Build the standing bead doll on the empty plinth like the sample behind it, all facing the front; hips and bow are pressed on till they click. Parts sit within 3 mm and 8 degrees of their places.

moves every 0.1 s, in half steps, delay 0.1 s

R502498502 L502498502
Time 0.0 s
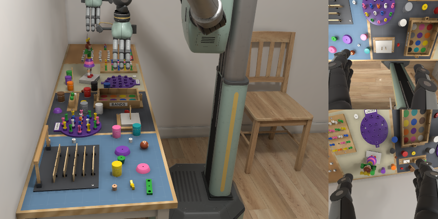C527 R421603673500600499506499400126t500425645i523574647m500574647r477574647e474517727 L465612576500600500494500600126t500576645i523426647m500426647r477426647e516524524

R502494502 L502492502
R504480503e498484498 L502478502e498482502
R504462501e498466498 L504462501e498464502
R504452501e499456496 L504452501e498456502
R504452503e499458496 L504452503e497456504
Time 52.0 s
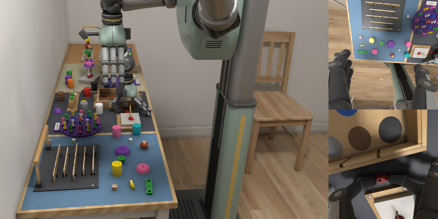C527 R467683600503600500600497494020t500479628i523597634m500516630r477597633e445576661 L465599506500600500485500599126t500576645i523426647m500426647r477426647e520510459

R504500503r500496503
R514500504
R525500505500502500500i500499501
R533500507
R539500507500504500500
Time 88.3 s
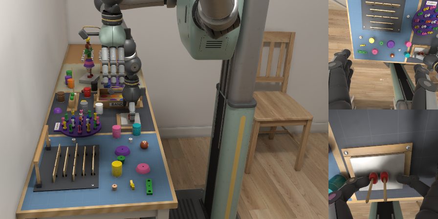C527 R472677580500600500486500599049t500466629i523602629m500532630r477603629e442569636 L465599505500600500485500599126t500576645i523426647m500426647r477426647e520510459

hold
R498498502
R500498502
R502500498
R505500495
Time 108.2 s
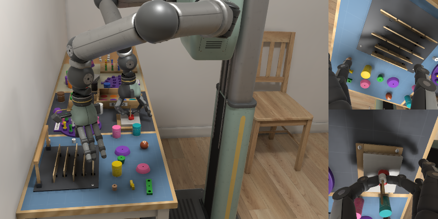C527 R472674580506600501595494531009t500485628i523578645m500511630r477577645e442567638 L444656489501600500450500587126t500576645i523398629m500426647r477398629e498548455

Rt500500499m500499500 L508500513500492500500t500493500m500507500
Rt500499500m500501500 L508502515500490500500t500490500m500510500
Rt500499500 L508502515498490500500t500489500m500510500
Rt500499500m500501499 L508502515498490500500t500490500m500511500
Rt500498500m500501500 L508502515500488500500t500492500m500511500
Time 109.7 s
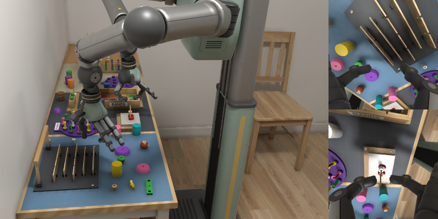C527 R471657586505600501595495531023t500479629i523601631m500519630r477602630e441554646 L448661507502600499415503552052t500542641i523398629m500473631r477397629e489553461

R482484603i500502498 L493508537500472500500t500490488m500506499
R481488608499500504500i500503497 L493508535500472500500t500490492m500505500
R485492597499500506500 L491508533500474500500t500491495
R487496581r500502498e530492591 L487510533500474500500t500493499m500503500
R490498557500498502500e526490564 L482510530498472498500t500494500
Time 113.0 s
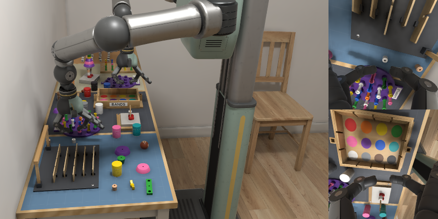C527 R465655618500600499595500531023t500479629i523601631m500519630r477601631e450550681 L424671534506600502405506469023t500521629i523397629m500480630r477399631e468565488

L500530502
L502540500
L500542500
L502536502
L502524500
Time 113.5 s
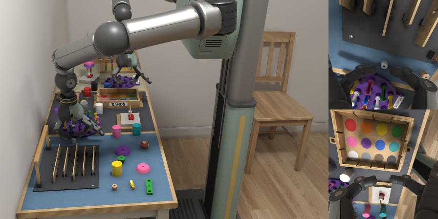C527 R465655618500600499595500531023t500479629i523601631m500519630r477601631e450550681 L424681534505600501405505469023t500521629i523397629m500480630r477399631e467571491

L502512498
hold
hold
Lt500499500m500501500r500498498
Lt500495500m500505500
L504498501
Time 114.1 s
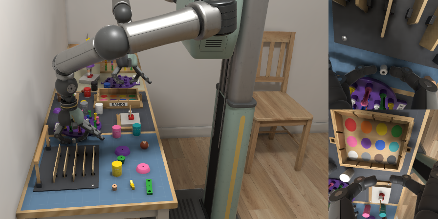C527 R465655618500600499595500531023t500479629i523601631m500519630r477601631e450550681 L424683534505600501405505469019t500519629i523397629m500482630r477400632e467572492

hold
Lt500497500m500505500
Lt500497500m500505500
hold
Lt500501500m500501500
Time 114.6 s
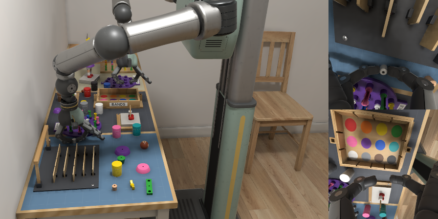C527 R465655618500600499595500531023t500479629i523601631m500519630r477601631e450550681 L424683534505600501405505469010t500515629i523397629m500487631r477400632e467572491

Lt500500499i500502502m500503498r500498498
Lt500498498i500506505m500505497r500502502
Lr500506504
Lt500496498i500506505m500505498r500507505
L502498500i500506505r500507505
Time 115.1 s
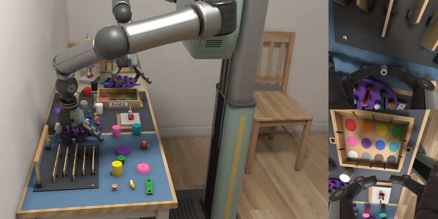C527 R465655618500600499595500531023t500479629i523601631m500519630r477601631e450550681 L424683534505600501405505469009t500515628i523403634m500489630r477407636e467572491

Li500506505r500507504
Li500507505m500505498r500507504
L502494500i500506504r500507504
L502478500r500507504
L502460498i500504503r500507504
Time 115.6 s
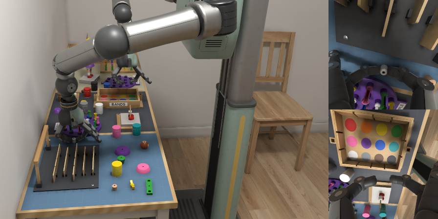C527 R465655618500600499595500531023t500479629i523601631m500519630r477601631e450550681 L424680535505600501405505469009t500515628i523411640m500489630r477415641e467571491

L502440500i500504503r500507504
L509430505i500503502r500506503
L528432520i500499499
L549444537e501468492
Re500502498 L573454558e495460503
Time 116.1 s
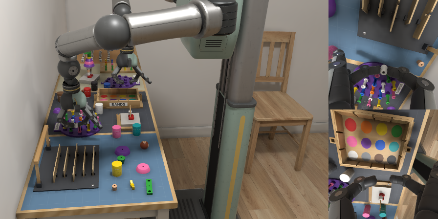C527 R465655617500600499595500531023t500479629i523601631m500519630r477601631e450550681 L429665539505600501405505469009t500515628i523415643m500489630r477421645e469562487

L591460573e494464513
Re500500498 L602470579e489482523
L602480581e484498530
L602486582e479488550
L600494580e475486563
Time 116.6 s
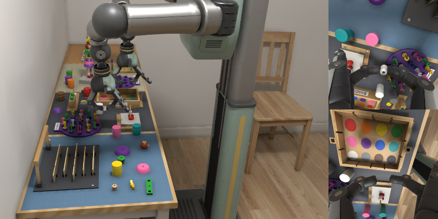C527 R465655618500600499595500531023t500479629i523601631m500519630r477601631e450550681 L455657560504600501405504469009t500515628i523416643m500489630r477422645e465556494

L593500571e479502566
L578506561500500498500e480516556
L557516542
L533518525
L517512510
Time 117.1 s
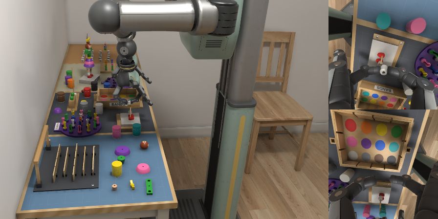C527 R465655618500600499595500531023t500479629i523601631m500519630r477601631e450550681 L474660575505600501405505469009t500515628i523416643m500489630r477422645e461559508

hold
hold
hold
L500504498
L500508498500500498500
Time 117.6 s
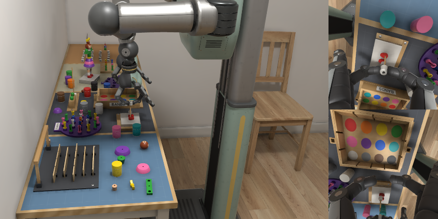C527 R465655618500600499595500531023t500479629i523601631m500519630r477601631e450550681 L474661575505600501405505469009t500515628i523416643m500489630r477422645e460560508

L500510500501500496500
L500508500
L502506498
L502506498
L502506498
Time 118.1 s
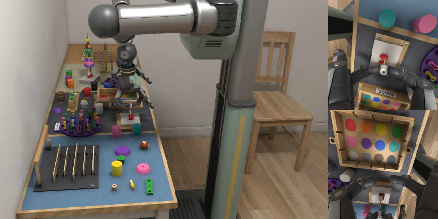C527 R465655618500600499595500531023t500479629i523601631m500519630r477601631e450550681 L474664575507600501405507469009t500515628i523416643m500489630r477422645e461562508

L502506500
L502506500t500497499m500506497
hold
hold
L502502498
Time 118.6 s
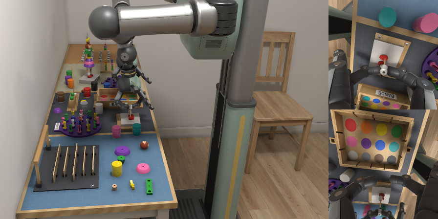C527 R465655618500600499595500531023t500479629i523601631m500519630r477601631e450550681 L474665575507600501405507469009t500515628i523416643m500489630r477422645e461563509

L503512496
L502522498
L500530498
L500532498
L502526498
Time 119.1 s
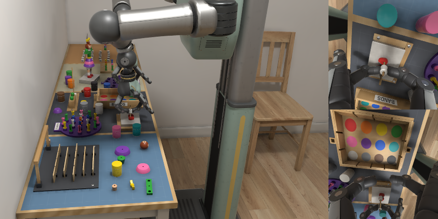C527 R465655618500600499595500531023t500479629i523601631m500519630r477601631e450550681 L474672575507600501405507469009t500515628i523416643m500489630r477422645e461567509

L502518498
L502510498
L502502498
hold
hold
Lt500498500i500498499m500503499
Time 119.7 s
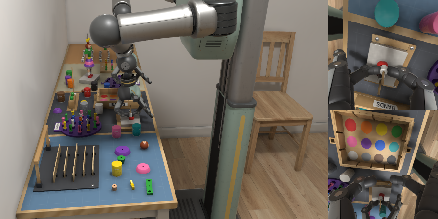C527 R465655618500600499595500531023t500479629i523601631m500519630r477601631e450550681 L474674575507600501405507469009t500515629i523416643m500489630r477422645e461569510

Lt500500499i500499500m500501500
Lt500501500m500499500
hold
Lt500501500m500499499
Lt500502500m500498500r500498499
Lt500506501i500496498m500494500r500494497
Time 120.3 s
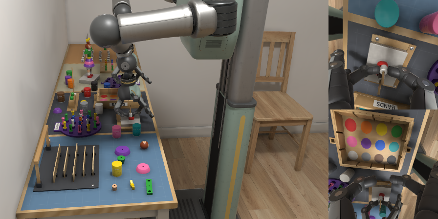C527 R465655618500600499595500531023t500479629i523601631m500519630r477601631e450550681 L474674575507600501405507469012t500516629i523415643m500487630r477422645e461569510

L502496500t500507500i500489493m500492500r500486492
L502478500t500505500i500487491m500494500r500484490
L502458498t500502500i500492494r500484490
L503442496r500488491e499460494
L503436492500502500500i500494495r500492494e500452488
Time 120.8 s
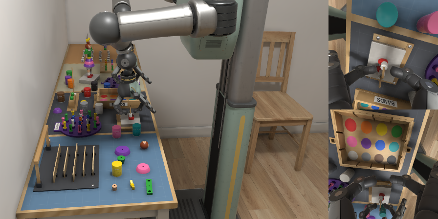C527 R465655618500600499595500531023t500479629i523601631m500519630r477601631e450549681 L474666575507600501405507469025t500522629i523404635m500480631r477401633e461563508

R502500498 L500448472500508502500i500493494e504460470
L501468446500514500500r500496496e514472445
L499482415500522500500r500498498e525474421
L497492387500528500500r500498498e540476400
L497500372500532500500r500497497
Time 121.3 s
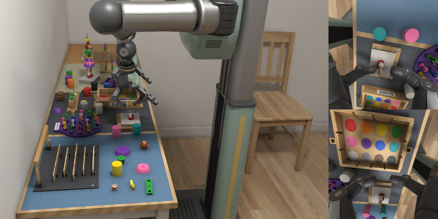C527 R465655618500600499595500531023t500479629i523601631m500519630r477601631e450550681 L473658557506600500401506484025t500522629i523399630m500480631r477400631e466554491

L500506369500534500500
L500512369500532500500
L498516368500534502500
L497516370500534502500e587496413
L495516372500534500500e587494425
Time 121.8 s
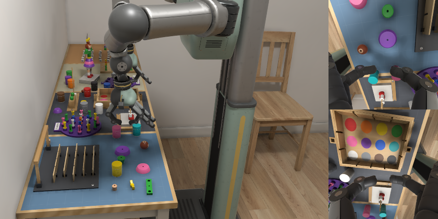C527 R465655617500600499595500531023t500479629i523601631m500519630r477601631e450550681 L472661524506600499401506513025t500522629i523399630m500480631r477400631e488553462

L495518374500534500500e592506430
L495520370500534502500e600522435
L497522370500534502500
L497522372500534502500e582524461
L497520387498530500500e564520472
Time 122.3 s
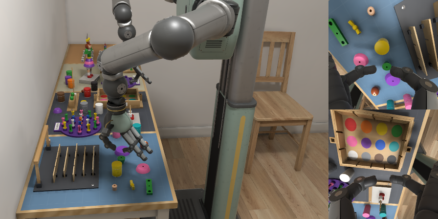C527 R465655617500600499595500531023t500479629i523601631m500519630r477601631e450550681 L470667485505600498411505546025t500522629i523399630m500480631r477400631e514557446

L499516401498526500500e545510482
L498510429500520502500
L498506455500514502500
L501504478
hold
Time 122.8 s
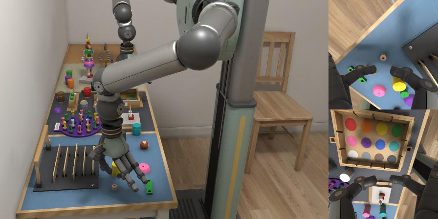C527 R465655617500600500595500531023t500479629i523601631m500519630r477601631e450550681 L470671467504600498420505560025t500522629i523399630m500480631r477400631e523559443

hold
hold
hold
hold
L501496506
hold
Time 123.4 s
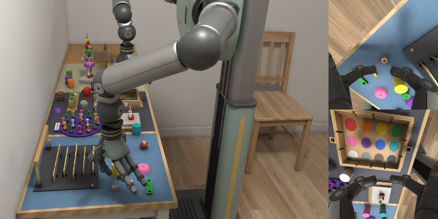C527 R465655617500600500595500531023t500479629i523601631m500519630r477601631e450550681 L470671468504600497420505560025t500522629i523399630m500480631r477400631e523559443

hold
hold
L502514502498500500500
L504530501e485520506
L504542501e485528506
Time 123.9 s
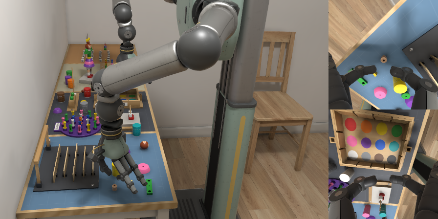C527 R465655617500600500595500531023t500479629i523601631m500519630r477601631e450550681 L470673468505600497420506560025t500522629i523399630m500480631r477400631e521561443

L504544501e485524506
L504536503500500500500e481516507
L502524502
L502512502
hold
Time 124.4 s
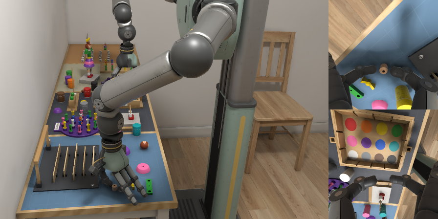C527 R465655617500600500595500531023t500479629i523601631m500519630r477601631e450550681 L470683468505600497420506560025t500522629i523399630m500480631r477400631e518564444

hold
hold
L500496502t500496500m500503500r500498498
L500494502t500495500m500505500
hold
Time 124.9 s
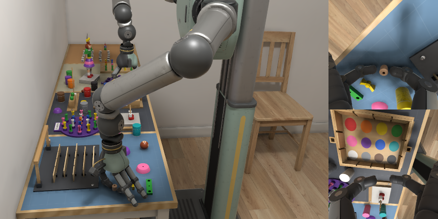C527 R465655617500600500595500531023t500479629i523601631m500519630r477601631e450550681 L470682468505600497420506560019t500519629i523399630m500483631r477400632e519564444

Lt500496500m500505500
Lt500497500m500505500r500497497
Lt500497500m500505500
Lt500497500m500504500
Lt500500499i500499499m500502499r500497497
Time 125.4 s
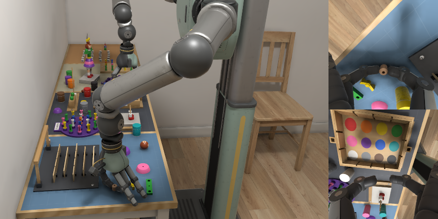C527 R465655617500600500595500531023t500479629i523601631m500519630r477601631e450550681 L470682468505600497420506560012t500516629i523399630m500487631r477401632e519564444

Lt500498498i500502501m500505497r500499499
Li500506505m500506496r500503503
Lt500496498i500508506m500507497r500506504
Li500506505r500506505
L502496502i500504503r500506504
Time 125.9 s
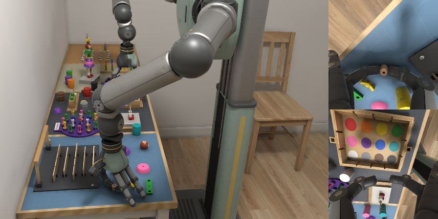C527 R465655617500600500595500531023t500479629i523601631m500519630r477601631e450550681 L470682468505600497420506560010t500516629i523409639m500488630r477407637e519564444

L501480504i500502501r500507504
L501460508r500506504
L503438525r500506504
L503426549i500503502r500506503
L504426577i500505503r500503502
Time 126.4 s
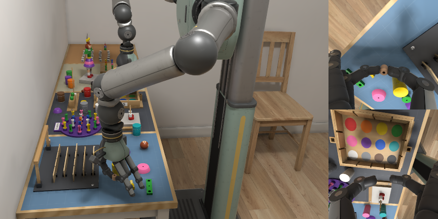C527 R465655617500600500595500531023t500479629i523601631m500519630r477601631e450550681 L470668475504600497420506559010t500516629i523412640m500488630r477417643e521561443

L504434602500498498500e454478514
L504448616i500502501r500502501e434480523
Re500500498 L504462620500498500500i500502501r500501500e421486534
L506472622500496500500e409486546
L505476624i500502501r500501500e397478563
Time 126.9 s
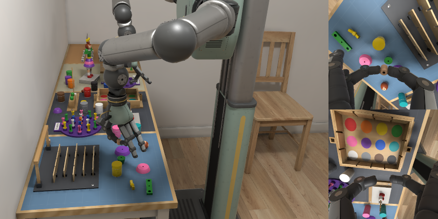C527 R465655617500600500595500531023t500479629i523601631m500519630r477601631e450550681 L471657507504600496418506558010t500516629i523416643m500488630r477418643e504556451

L507482624500498498500i500502501r500503501e393476574
L507488624500496498500e395484587
L505492626i500502501r500503501e400478597
L505496626502498500500e408482609
L505498626502498500500
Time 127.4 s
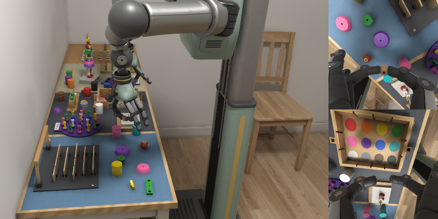C527 R465655617500600500595500531023t500479629i523601631m500519630r477601631e450549680 L472654541505600496417506556010t500516629i523418644m500488630r477422645e475550476

L505500626500496500500
L505506624500496500500
L506510622e453504621
L506514608502498500500e468492615
L504516587e481504594
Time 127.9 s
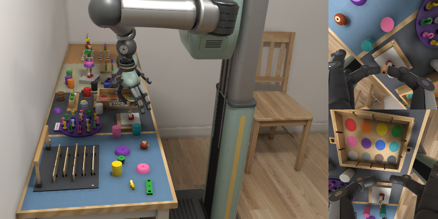C527 R465655618500600499595500531023t500479629i523601631m500519630r477601631e450550680 L473657571505600496416507553010t500516629i523419644m500488630r477422645e461551509

L504518561e489514563
L505516537
L504510515502498500500
hold
hold
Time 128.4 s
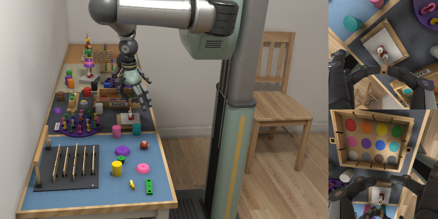C527 R465655618500600499595500531023t500479629i523601631m500519630r477601631e450550680 L473660580505600497415506553010t500516629i523419644m500488630r477422645e459554519

hold
hold
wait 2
L501500494
hold
hold
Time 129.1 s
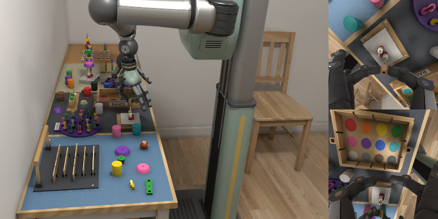C527 R465655618500600499595500531023t500479629i523601631m500519630r477601631e450550681 L473661580505600497415506553010t500516629i523419644m500488630r477422645e459554519

hold
L504500499498500502500
L502504500495500503500
L500508500495500505500
L500510498
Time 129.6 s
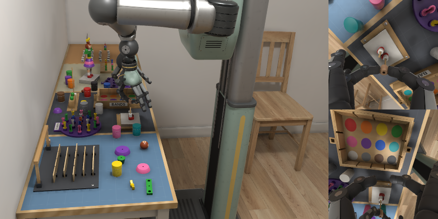C527 R465655618500600499595500531023t500479629i523601631m500519630r477601631e450550681 L473661580504600495415506553010t500516629i523419644m500488630r477422645e459555521

L502510498
L502508498
L502508498
L502508498
L502508498
